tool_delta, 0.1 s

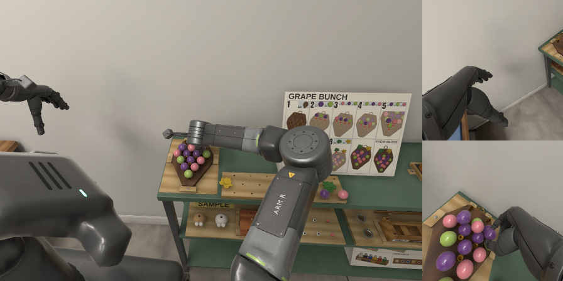R -51 639 624, 0 99 10, 6 -10 99, 12, tips 14 29 124, 15 68 125, 6 44 63, -10 43 57, -22 42 51. L -479 424 546, 0 100 0, -11 0 -99, 96, tips 15 12 123, 21 -106 124, 4 -106 125, -13 -107 122, -28 -104 102. Base. Camera 714, -2 70 72, 100 2 0

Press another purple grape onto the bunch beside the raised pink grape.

R500501499501500500501t500499500i500501500m500500500r500500500l500500500 L500497501500500500500 B500500500
